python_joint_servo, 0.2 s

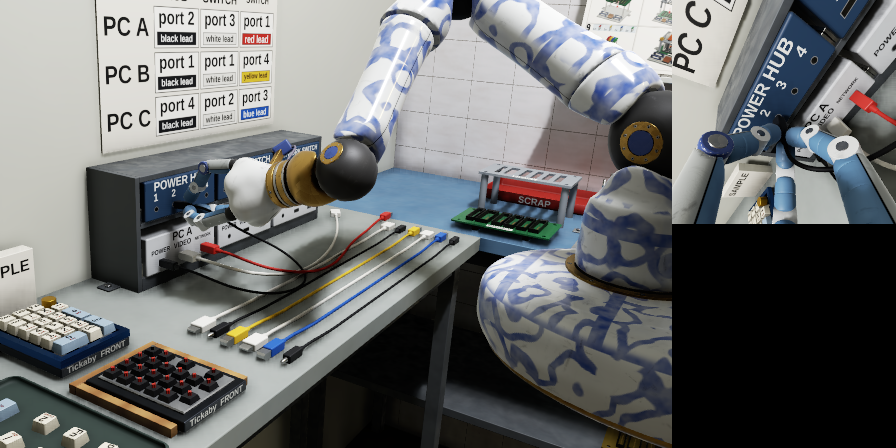R joints 15 57 54 126 29 -76 134, 603 197 122, 94 4 -35, -35 -2 -94, 5, tips 0 -12 145, 6 7 146, -8 6 145. Torso joints 511. Base. Camera -35 862 383, 50 -82 -29, -84 -54 6
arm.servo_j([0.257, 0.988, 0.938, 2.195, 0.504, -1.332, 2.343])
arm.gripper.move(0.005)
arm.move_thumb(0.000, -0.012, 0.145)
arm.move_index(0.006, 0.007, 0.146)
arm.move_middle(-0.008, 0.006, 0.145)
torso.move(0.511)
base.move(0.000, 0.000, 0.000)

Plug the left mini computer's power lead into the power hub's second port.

arm.servo_j([0.254, 0.995, 0.931, 2.173, 0.494, -1.327, 2.340])
arm.gripper.move(0.000)
arm.move_thumb(0.000, -0.010, 0.145)
arm.move_index(0.001, 0.001, 0.143)
arm.move_middle(-0.002, 0.001, 0.142)
